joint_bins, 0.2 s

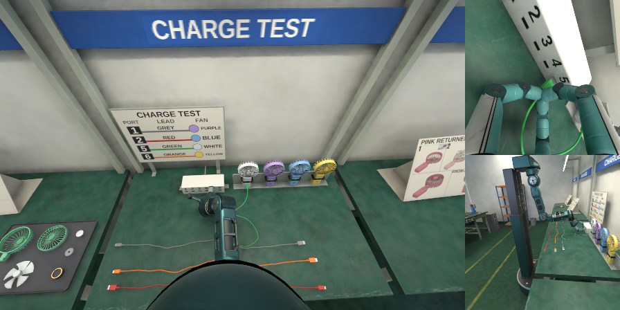R joints -1 5 96 32 -80 46, 548 60 27, 72 -2 -69, 36 -84 40, 0, tips 0 -9 137, 5 3 136, -9 5 137. Torso joints 702. Base. Head -3 48. Camera 108 -5 795, 67 -4 -74, -6 -100 0

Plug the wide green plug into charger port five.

128 128 128 128 127 128 0 128 130 126 125 127 125 130 127 126 128 128 128 128 128 128
